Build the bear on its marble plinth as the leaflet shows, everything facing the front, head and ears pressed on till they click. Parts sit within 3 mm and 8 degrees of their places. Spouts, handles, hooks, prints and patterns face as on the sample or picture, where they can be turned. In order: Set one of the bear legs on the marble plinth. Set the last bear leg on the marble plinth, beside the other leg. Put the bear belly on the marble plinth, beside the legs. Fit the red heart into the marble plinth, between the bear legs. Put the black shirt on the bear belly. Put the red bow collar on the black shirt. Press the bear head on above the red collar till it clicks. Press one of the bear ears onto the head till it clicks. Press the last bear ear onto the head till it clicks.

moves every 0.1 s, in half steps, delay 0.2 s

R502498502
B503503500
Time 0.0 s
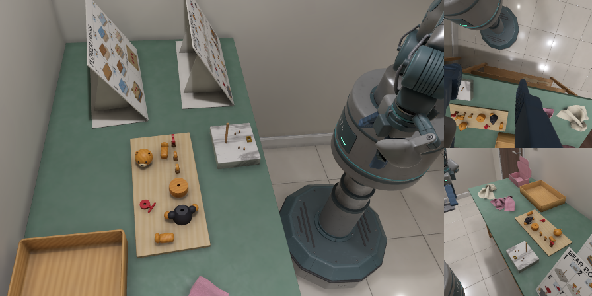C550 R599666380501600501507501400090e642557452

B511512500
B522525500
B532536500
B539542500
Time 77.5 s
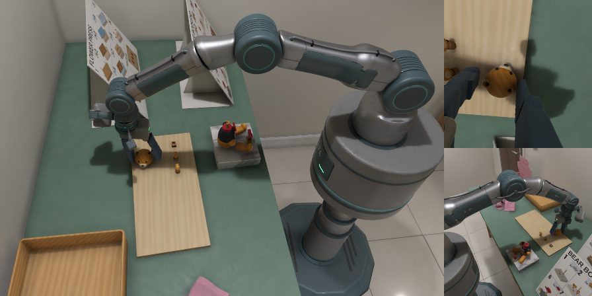C550 R447740434501600499400501499068e532630437

hold
hold
hold
R504496500500500500460
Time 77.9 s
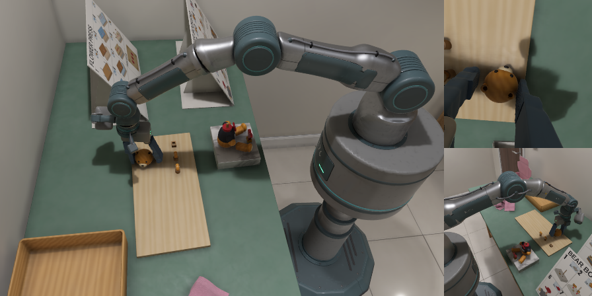C550 R448742434501600499400501499068e531631437

R502496500500500500460
R502496500500500500460
R502498500500500500460
R504498500500500502490
R502498500500500502490
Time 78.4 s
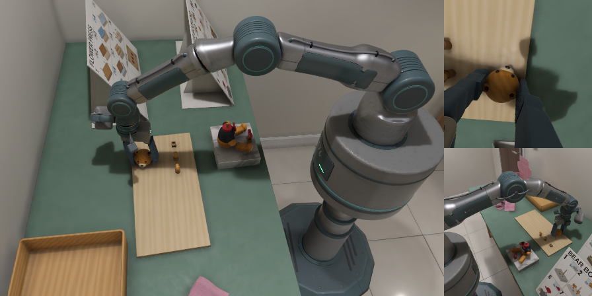C550 R448742434501600499400501499054e531631437

R502498500500500500490
hold
hold
hold
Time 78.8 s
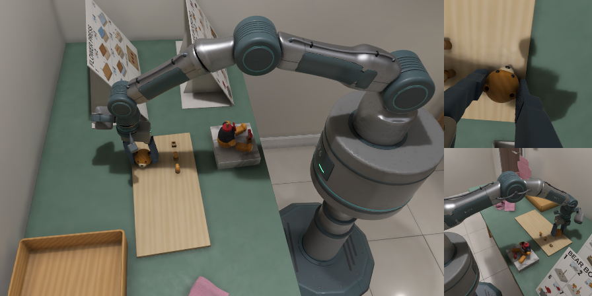C550 R448742434501600499400501499054e531631437

hold
R504482500500494502500
R506464500500484502500
R520442500500464500500
R540434502500448500500
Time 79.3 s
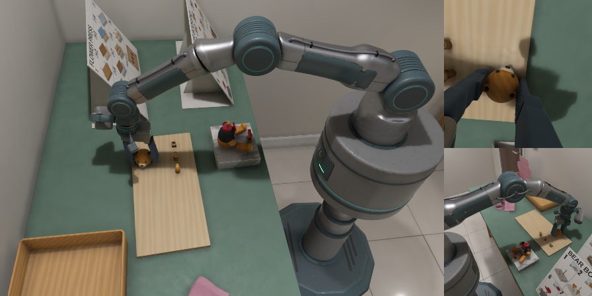C550 R448741434500600499400500497054e532628437

R570432506500436500500
R594438511500434500500
R612448513501434498500
R616454513499436497500
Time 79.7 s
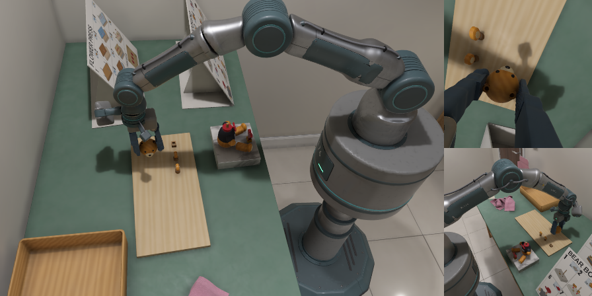C550 R457728434500600499408499461054e540609438

R615456513499434497500
R614454514500430497500
R615456516501428496500
R616458519501430494500
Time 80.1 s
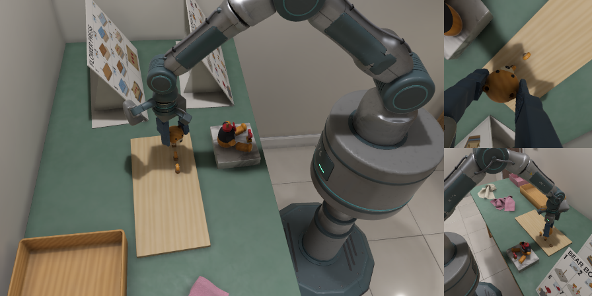C550 R479719437500600499435499424054e554589440

R617466522500432496500
R618472526500434496500
R612482528501436498500
R600490526502440498500
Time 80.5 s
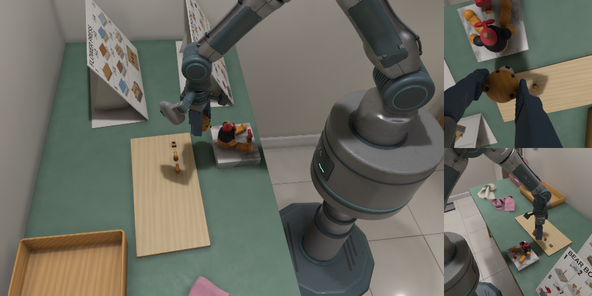C550 R502712441502600499478499402054e568575442

R571502516500452496500
R540508508500468496500
R514508502500484498500
hold
